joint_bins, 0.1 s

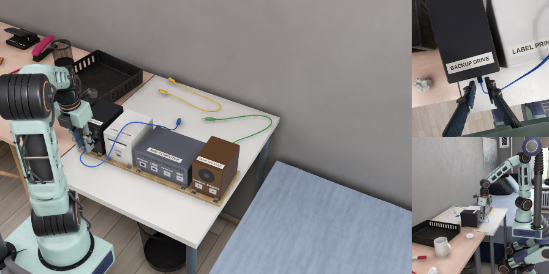R joints -38 -5 -5 129 -5 49 34, 333 175 825, 14 2 -99, 4 -100 -1, 28. Torso joints 132. Base. Camera -449 -637 1815, 67 32 -66, 46 -89 4

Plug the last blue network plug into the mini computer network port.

128 122 128 123 130 139 124 51 128 128 128 128
